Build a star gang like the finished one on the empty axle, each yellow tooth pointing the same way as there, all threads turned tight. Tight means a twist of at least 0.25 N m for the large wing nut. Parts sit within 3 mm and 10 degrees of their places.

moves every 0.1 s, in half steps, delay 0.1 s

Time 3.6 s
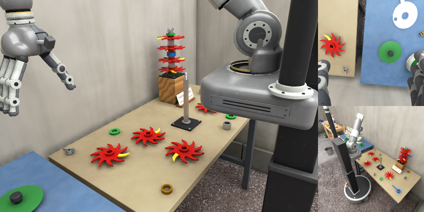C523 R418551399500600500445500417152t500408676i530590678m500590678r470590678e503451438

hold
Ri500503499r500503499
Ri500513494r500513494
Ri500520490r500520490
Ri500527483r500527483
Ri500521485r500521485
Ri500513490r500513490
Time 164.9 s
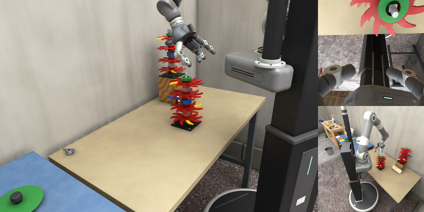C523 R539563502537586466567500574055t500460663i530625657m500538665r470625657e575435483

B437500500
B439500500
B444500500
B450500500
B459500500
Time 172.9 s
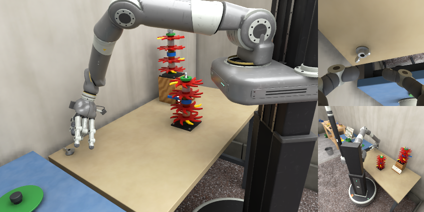C523 R398631472461587469553494416039t500468658i530625657m500530660r470625657e476505442

R491506495
R498502496501502502500
hold
hold
R495510498502502499500
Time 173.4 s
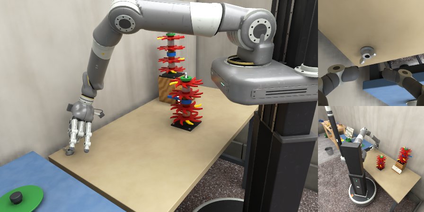C523 R396633472459586471551495414039t500468658i530625657m500530660r470625657e476505441

R489524496502508499500
R484536494500514500500e497532484
R481542493501516502500
R481544493501512502500
R483538492
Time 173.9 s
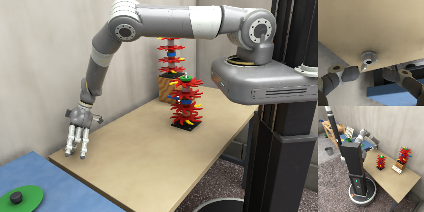C523 R393641471456587476542496409039t500468658i530625657m500530660r470625657e474514439

R487528495500502500500
R492516497
R496508497
hold
hold
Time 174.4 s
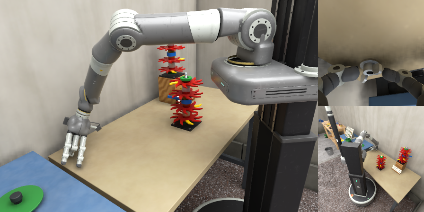C523 R390647470456587476540496409039t500468658i530625657m500530660r470625657e474519439

R500498500
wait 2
R501502502t500505500m500495500
hold
Rm500495500
Rt500503500m500495500
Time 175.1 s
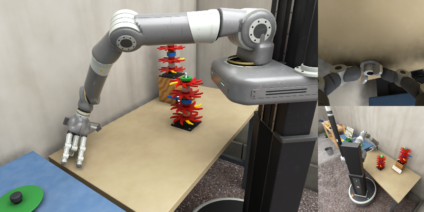C523 R390647470456587476540496409030t500472658i530625657m500525660r470625657e474519439

Rt500503500m500495500
Rt500503500m500495500
Rt500504500m500495500
Rt500504500m500495500
Rt500504500m500501500
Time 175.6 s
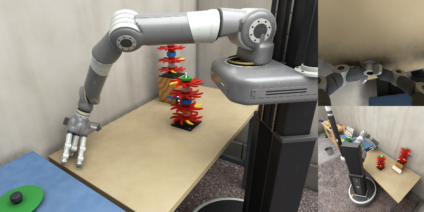C523 R390647470456587476540496409020t500476658i530625657m500519660r470625657e474519439

Rt500501498i500498501m500496497r500498502
Rt500504497i500494505m500490495r500495505
Rt500506496i500493506m500486493r500493506
R500496500i500492506r500492506
R498494501t500508496i500492506m500488494r500492506
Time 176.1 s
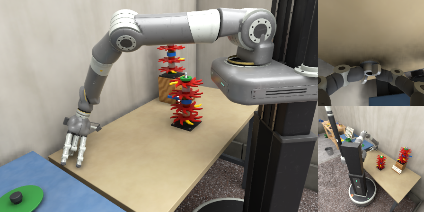C523 R390647470456587476540495409017t500476658i530620661m500517659r470617663e474519439

R498492501t500509496i500492506m500488495r500492506
R501488502i500492506r500492505
R503484501i500492505r500492505
R504480500t500508496i500492505m500487494r500492505
R505480502i500492505r500492505
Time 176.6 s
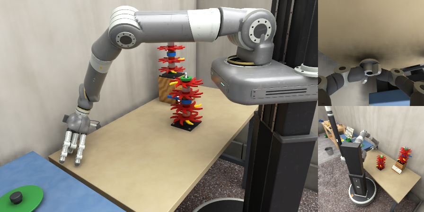C523 R390643470456587476540496409017t500477658i530608669m500517660r470606671e474515439

R503486501i500492505r500492504
R503496501i500492504
Ri500493503r500496502
Ri500495502r500496502
R500498500
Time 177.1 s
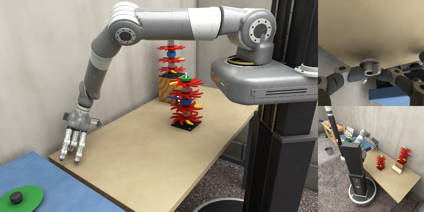C523 R391641471456587476540496409017t500477658i530597675m500517660r470597676e475514438

R503488501
R505474502
R519456508
R537442513500498500500e510444489
R554434521500492500500
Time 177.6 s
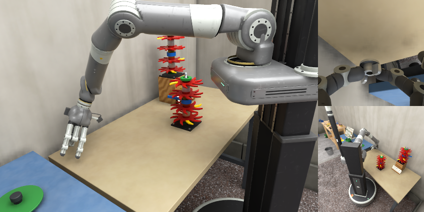C523 R395633473456586476541496409017t500477658i530596675m500517660r470595677e476505437

R567432526500486500500
R573432532499478498500
R574434531499472498500
R573434532499468498500
R572432530499464498500
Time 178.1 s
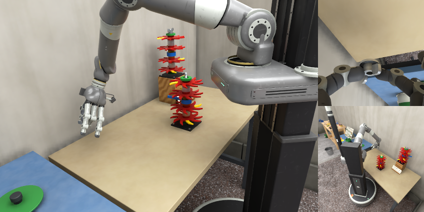C523 R415614480461587468559497420017t500477658i530596676m500517660r470594677e482485444

R572432530499462498500
R570434531499462498500
R569436529499460498500
R570436531497458499500
R570436531497456499500
